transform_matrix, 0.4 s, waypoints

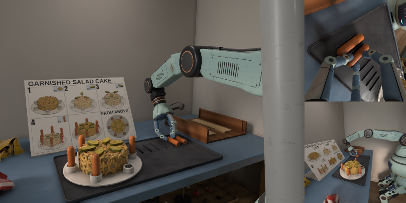R 529 -46 27, -57 0 -82, -41 86 29, 24, tips 0 -14 146, 25 14 146, -14 11 146. Base. Camera -219 473 352, 85 -49 -19, -49 -87 1
matrix: -0.707 -0.414 -0.574 0.529 -0.505 0.863 0.000 -0.046 0.495 0.289 -0.819 0.027; gripper: 0.024; thumb: 0.000 -0.014 0.146; index: 0.025 0.014 0.146; middle: -0.014 0.011 0.146
base: 0.000 0.000 0.000

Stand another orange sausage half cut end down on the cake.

matrix: -0.715 -0.419 -0.559 0.518 -0.506 0.863 0.001 -0.029 0.482 0.284 -0.829 0.055; gripper: 0.010; thumb: 0.000 -0.010 0.145; index: 0.024 0.014 0.146; middle: -0.010 0.004 0.143
